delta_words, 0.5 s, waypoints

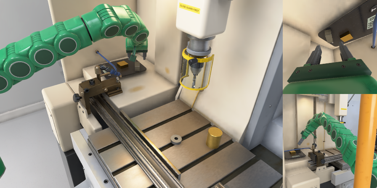R -23 482 1031, -1 82 57, -100 1 -2, 59. Camera 622, 0 56 83, 100 0 0

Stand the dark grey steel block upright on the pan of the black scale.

R left 5 up 63 near 33 tipaway 0
